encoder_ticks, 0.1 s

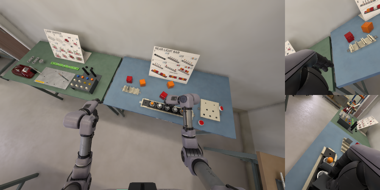R joints 10 7 100 41 -93 -61, 463 -210 138, 0 0 -100, 35 94 0, 0, tips 15 41 124, 21 53 126, 5 53 125, -12 43 55, -28 40 51. L joints -10 14 132 10 -84 10, 400 309 232, 0 0 -100, -100 0 0, 96, tips 15 12 123, 26 -105 124, 5 -106 125, -16 -106 122, -40 -102 103. Torso joints 652. Base. Head 0 66. Camera 220 0 892, 41 0 -91, 0 -100 0
2158,2126,3181,2515,988,1349,0,15,41,124,21,53,126,5,53,125,-12,43,55,-28,40,51,1929,2211,3548,2158,1097,2157,96,15,12,123,26,-105,124,5,-106,125,-16,-106,122,-40,-102,103,652,0,0,2048,2049,2797

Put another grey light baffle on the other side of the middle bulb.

2155,2149,3181,2553,981,1343,0,20,71,109,19,34,117,5,40,117,-12,43,55,-27,40,51,1929,2208,3548,2157,1097,2155,96,15,12,123,26,-105,124,5,-106,125,-16,-106,122,-40,-102,103,652,0,0,2048,2049,2797
